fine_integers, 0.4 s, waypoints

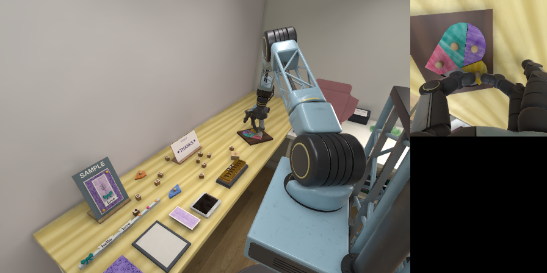R 428 -747 28, 8 -8 -99, 69 -71 12, 9, tips 0 -18 158, 30 100 174, 0 14 160, -30 100 174. Camera 113 572 765, 39 -76 -52, -88 -47 3
42816,-74669,2843,28104,11455,724,893,0,-1838,15788,3034,9967,17379,0,1385,16026,-3034,10004,17410

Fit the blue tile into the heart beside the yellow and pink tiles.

43130,-73110,6688,28188,11195,714,1782,0,-2270,15783,3034,12074,15997,0,1916,16027,-3034,12080,16005
